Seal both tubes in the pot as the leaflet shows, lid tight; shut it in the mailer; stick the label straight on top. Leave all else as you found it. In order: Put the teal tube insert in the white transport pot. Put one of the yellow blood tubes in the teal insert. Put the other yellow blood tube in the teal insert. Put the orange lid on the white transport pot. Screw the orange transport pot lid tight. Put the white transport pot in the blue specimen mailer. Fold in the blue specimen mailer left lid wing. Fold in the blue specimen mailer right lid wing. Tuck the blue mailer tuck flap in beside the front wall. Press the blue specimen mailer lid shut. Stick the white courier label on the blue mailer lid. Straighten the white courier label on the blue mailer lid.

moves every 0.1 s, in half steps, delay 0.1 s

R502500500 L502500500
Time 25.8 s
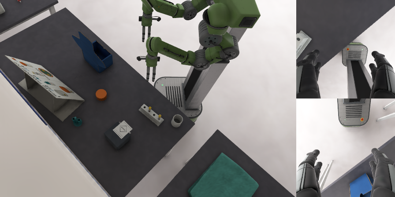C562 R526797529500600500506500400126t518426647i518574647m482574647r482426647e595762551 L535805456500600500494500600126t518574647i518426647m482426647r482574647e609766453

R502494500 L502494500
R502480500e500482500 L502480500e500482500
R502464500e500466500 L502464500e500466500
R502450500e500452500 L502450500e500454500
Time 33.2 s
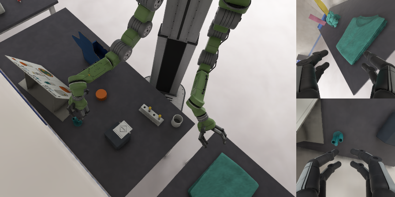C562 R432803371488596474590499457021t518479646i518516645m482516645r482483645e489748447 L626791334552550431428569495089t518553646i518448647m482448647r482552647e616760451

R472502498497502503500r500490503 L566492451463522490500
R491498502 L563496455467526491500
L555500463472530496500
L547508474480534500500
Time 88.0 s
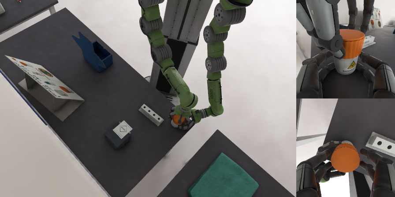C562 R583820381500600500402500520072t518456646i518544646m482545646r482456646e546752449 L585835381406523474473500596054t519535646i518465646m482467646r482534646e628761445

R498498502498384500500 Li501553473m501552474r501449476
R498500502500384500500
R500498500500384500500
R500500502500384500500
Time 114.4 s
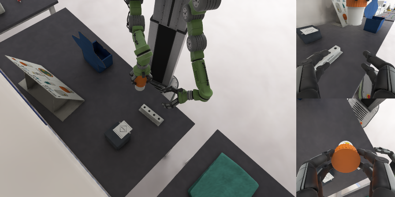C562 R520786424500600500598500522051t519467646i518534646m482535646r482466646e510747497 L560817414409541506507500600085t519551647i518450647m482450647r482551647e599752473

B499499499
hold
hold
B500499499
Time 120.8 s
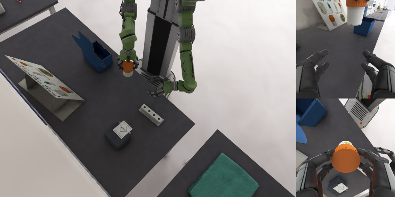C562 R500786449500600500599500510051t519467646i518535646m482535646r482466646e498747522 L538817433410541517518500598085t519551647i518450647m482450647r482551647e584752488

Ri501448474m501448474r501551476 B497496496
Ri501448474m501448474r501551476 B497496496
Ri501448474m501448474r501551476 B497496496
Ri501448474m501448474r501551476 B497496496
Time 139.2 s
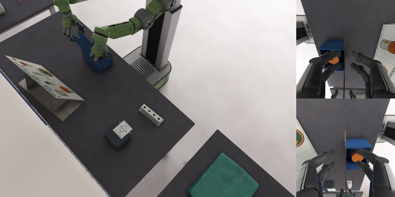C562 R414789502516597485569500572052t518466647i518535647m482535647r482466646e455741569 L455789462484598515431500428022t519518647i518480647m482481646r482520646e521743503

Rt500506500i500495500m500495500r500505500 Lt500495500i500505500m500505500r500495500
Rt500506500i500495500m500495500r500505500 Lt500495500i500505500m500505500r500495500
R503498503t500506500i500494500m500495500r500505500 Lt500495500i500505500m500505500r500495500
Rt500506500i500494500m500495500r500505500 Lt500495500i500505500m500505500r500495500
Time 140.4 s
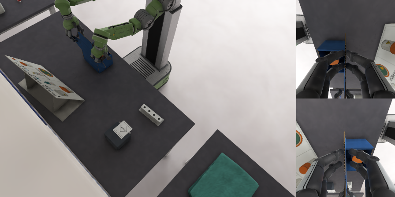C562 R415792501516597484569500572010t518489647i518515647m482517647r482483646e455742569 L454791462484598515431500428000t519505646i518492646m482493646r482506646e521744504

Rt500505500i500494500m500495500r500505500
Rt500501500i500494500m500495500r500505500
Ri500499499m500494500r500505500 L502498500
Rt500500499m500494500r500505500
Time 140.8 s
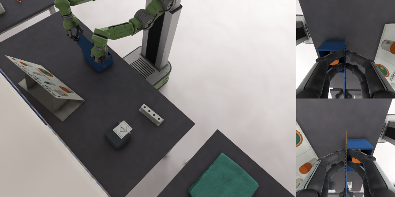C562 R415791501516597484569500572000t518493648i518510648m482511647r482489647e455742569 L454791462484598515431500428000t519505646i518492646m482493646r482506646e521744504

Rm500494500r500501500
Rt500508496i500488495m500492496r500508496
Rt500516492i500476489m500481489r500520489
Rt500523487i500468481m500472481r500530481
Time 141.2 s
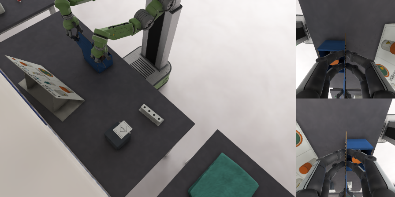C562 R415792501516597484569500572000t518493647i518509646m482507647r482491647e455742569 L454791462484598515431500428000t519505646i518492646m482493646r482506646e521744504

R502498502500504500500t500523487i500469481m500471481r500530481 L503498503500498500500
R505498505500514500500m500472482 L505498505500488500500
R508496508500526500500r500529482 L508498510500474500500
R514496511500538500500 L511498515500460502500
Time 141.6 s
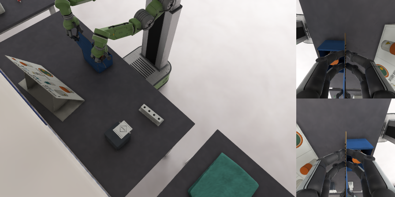C562 R415792502516597484572500569000t518494646i518507646m482506646r482493646e456742569 L455791463484598515433500426000t519505646i518492646m482493646r482506646e522745504

R517496514500550500500 L513498517500450502500
R522498513500558500500 L512498521500442500500
R522498511498562500500 L509498523502438500500
R523500507498562500500e516514512 L507500524502438500500e518520529
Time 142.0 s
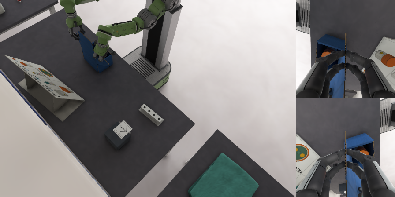C562 R417791503510598481588500547000t518494646i518507646m482506646r482493645e461748574 L456791465480598509456499410000t519505646i518493646m482493646r482506645e526748510

R523500505500564500500e527516516 L505500524500438500500
R524498501500564500500 L501500523500436500500
R525498499498564500500 L499500524500436502500
R523498497498564500500 L497498524502436502500
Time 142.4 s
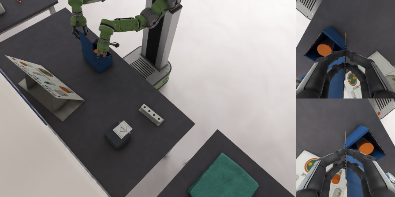C562 R422792504499598478600501498000t518494646i518507646m482506646r482493645e467752578 L457791470478598498505499400000t519505646i518493646m482493646r482506645e530752516

R524498495500564500500 L495498523502438500500
R522498493500562498500 L493498523500438500500
R520500492498558498500 L491500521500440500500
R519498490498554500500 L490500518500446500500
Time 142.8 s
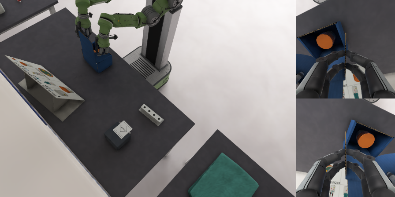C562 R426791503489597480589501455000t518494646i518507646m482506646r482493645e471754578 L456791474481597489548499412000t519505646i518493646m482493646r482506645e531752521

R516498491500548502500 L490500516500452502500
R515500497495536503500 L496500516496464507500
R518504504490524508500 L505504515492476510500
R521510515482512516500 L514510522483488519500
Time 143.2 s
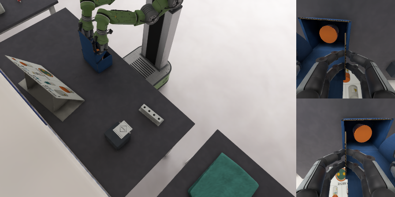C562 R429792502483597483569500428000t518494646i518507646m482506646r482493645e474756577 L454792477484597481575500433000t519505646i518493646m482493646r482506645e530751523

R525516524474504525500 L523516526476496525500
R526520528469500528500 L528522529471500528500
R527522527469500530500i500470482m500471481 L527524527469500530500
R523528524468500532500 L523528524466500531500
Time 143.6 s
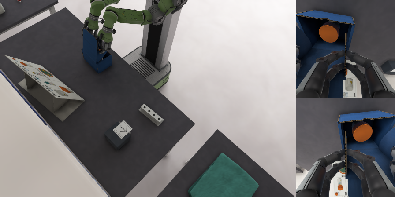C562 R433795505467589469565498424000t518494646i518507646m482506646r482494645e483764591 L457794481471590466578502437000t519505646i518493646m482493646r482506645e544759532

R522532521468500532500 L522534521466500531500
R518534520468500532500 L520536519466502531500
R516534518469500530500 L518536518467502529500
R515532516471500528500 L517534516469500528500
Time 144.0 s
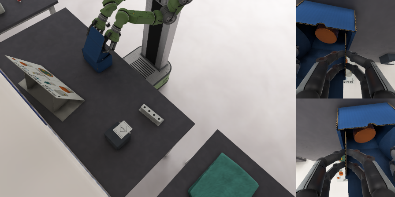C562 R437800509449572452566496425000t518494646i518507646m482506646r482494645e491769611 L461800485453571448577504437000t519505646i518493646m482493646r482506645e563765540

R513530513474500525500 L513530513474500525500
R510526510479500522500 L510526510479500522500r500473484
R506520508484498515500 L506520508484502517500
R503510505490498508500 L503512505
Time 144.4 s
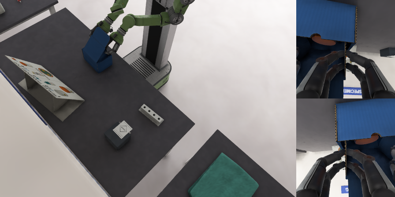C562 R439806511438552441567494426000t518494646i518507646m482506646r482494645e494770623 L463805487443552436576506436000t519505646i518493646m482493646r482506645e574767542

R502504502
hold
hold
Rt500516492i500478489m500478488r500520489 Lt500485492i500523488m500521489r500480489
Rt500505498i500493497m500493497r500506497 Lt500495498i500507497m500507497r500494497
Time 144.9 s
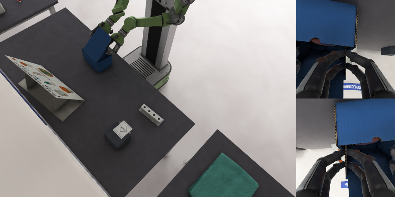C562 R439807511437547438567493426000t518494646i518507646m482506646r482494645e494770625 L464807487440547435576506435000t519505646i518493646m482493646r482506646e576767542

Rt500499500i500501500m500501500r500499500 Lt500501500i500499500m500499500r500501500
Rt500499500i500501500m500501500r500499500 Lt500501500i500499500m500499500r500501500
Rt500499500i500502500m500501500r500499500 Lt500501500i500498500m500499500r500501500
Rt500499499m500502499r500499499 Lt500501499m500498499r500501499
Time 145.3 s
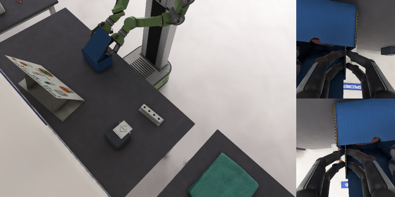C562 R439807511437547438567493426001t518492647i518509647m482508647r482491646e494770625 L464807487440547435576506435001t519508647i518491647m482491646r482508646e576767542

Rt500494499i500506500m500506500r500494500 Lt500506499i500494500m500494500r500506500
Rt500487499i500511500m500511500r500488500 Lt500513499i500489500m500488500r500513500
Rt500480499i500516500m500516501r500483501 Lt500520499i500484500m500484501r500517501
Rt500479499i500518500m500518500r500481501 Lt500523498i500484500m500484500r500516500
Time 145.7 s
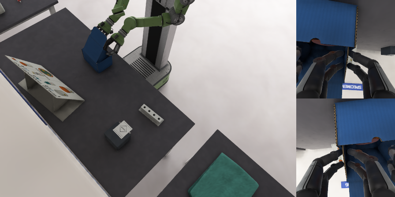C562 R439807511437547438567493427014t518484646i518514647m482514646r482486646e494770625 L464807487440547435576506435014t519515646i518485646m482486646r482514646e576767542

Rt500484500i500519500m500519500r500481500 Lt500511500
Rt500486501i500519500m500519500r500481500 Lt500501501
Rt500486501i500519500m500519500r500482500
Rt500485500i500519500m500518500r500482500
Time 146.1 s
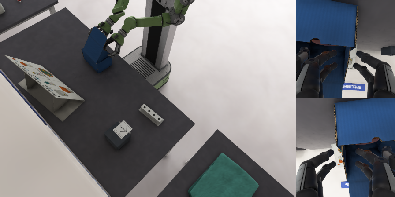C562 R439807511437547438567493427059t518461646i518536647m482536647r482463647e494770625 L463807487440547435576506435047t519533646i518470647m482470646r482529646e576767542

Rt500484500i500518500m500518500r500482500
Rt500483500i500518500m500518500r500482500
Rt500483500i500518500m500518500r500482500
Rt500488500i500515499m500515499r500486499
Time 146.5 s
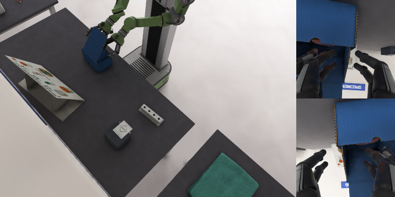C562 R439807511437547438567493426103t518440647i518559647m482559647r482440647e494770625 L464807487440547435576506435045t519531646i518470647m482470646r482530646e576767542

Rt500493500i500511499
Rt500496500i500507499
Rr500499500
hold
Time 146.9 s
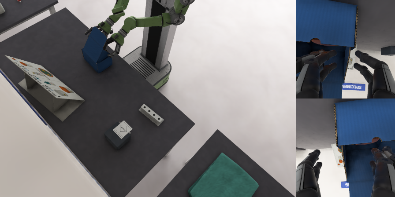C562 R439807511437547438567493426126t518427647i518575647m482574646r482426646e494770625 L464807487440547435576506435045t519531646i518470646m482470646r482530646e576767542

R505496503i500501499 L503496503
R515488516502498502500 L515490514498502500500
R526480528503496503500 L527480527498506500500
R534474538503494503500i500501498 L537472535498512500500
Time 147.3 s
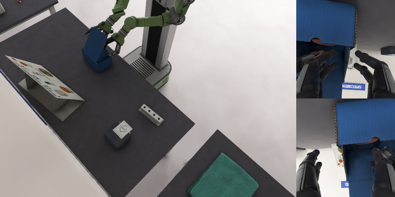C562 R440806512437547438568494427126t518426647i518575647m482574646r482426646e494770627 L464806488440547435576506435045t519531646i518470646m482470646r482530646e577767542

R536472541509490504500i500499499 L541468538499514496500
R532476540531480509500i500499500 L535472528493514484500
R523484534552468514500i500499501 L525472516488514473500
R514488530566458517500 L521474507483512465500
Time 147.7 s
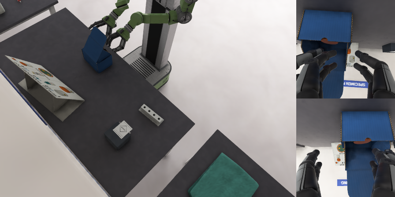C562 R447801521440551438574504432126t518426647i518575646m482574646r482426646e494766636 L472800495437549440569501428045t519531646i518470646m482470646r482530646e587763543

R506488526570452518500 L520472504482510463500
R501484523569446520500 L518466504483510459500
R492482519567442521500 L515462505481512457500
R478478514563442522500 L510458508481514459500
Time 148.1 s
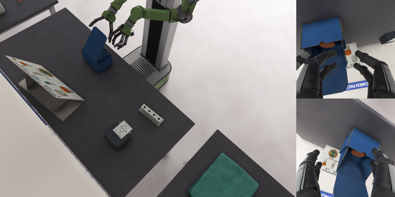C562 R449799527451571449587539470126t518426647i518574647m482574646r482426646e495764633 L477795496445557438560475424045t519531646i518470646m482470646r482530646e587761542

R463472508560442526500 L504456511482516461500
R441466499555442529500 L500448510484520462500
R423460489550442532500 L494444507486522464500
R408456481545446535500 L490442506487522466500
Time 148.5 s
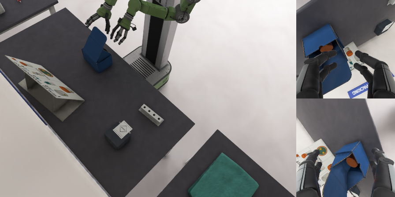C562 R442794529456581462579555527126t518426647i518574647m482574646r482426646e495763622 L478785498455563437540451423045t519531646i518470646m482470646r482530646e582760540

R403456474545448535500 L487442505486522470500
R400456471548446531500 L485440505488524473500
R401458467552444526500 L481440502488526473500e451500499
R408462463557442521500 L477446501489528475500
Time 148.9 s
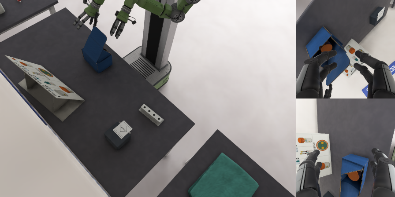C562 R423785524450582471547554570126t518426647i518574647m482574646r482426646e489761605 L476774499459567438514437423045t519531646i518470646m482470646r482530646e574758540

R419468459559440511500 L474454498491532477500
R440480458559444501500 L470460495493534478500
R458492458558446490500 L468468495492536480500
R474512459550446480500 L466488494493534484500
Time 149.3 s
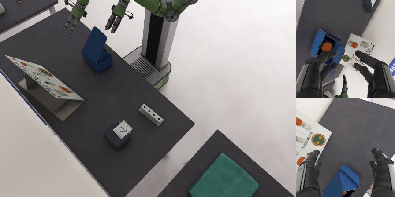C562 R406779516453587485507521598126t518426647i518574647m482574646r482426646e475751586 L470764499457570443486432428045t519531646i518470646m482470646r482530646e564758540

R482532461541444474500 L466508494494530488500
R488560462529440470500 L466522496496528491500
R489580465518436467500 L467532499496526491500
R491594467506436466500 L471530502494520490500
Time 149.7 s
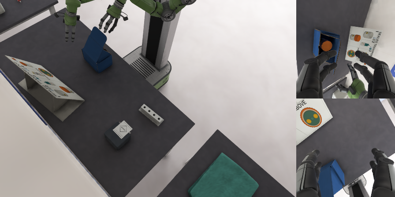C562 R401786508472596499469492595126t518426647i518574647m482574646r482426646e463740570 L463764498452572450463432437045t519531646i518470646m482470646r482530646e559758539

R492596472497442469500 L476526505492512490500
R495580478491456475500 L481522510492510490500
R499556487491470486500 L485518511492508490500
R503528495493484494500 L494510509
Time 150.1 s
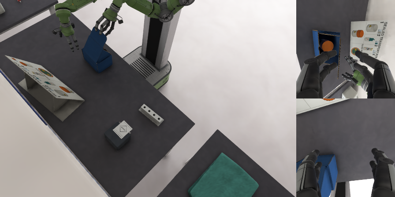C562 R400803502493600496436499577126t518426647i518574647m482574646r482426646e453737564 L457770498452574452453432444045t519531646i518470646m482470646r482530646e555759539

hold
L504498501500500500500
hold
hold
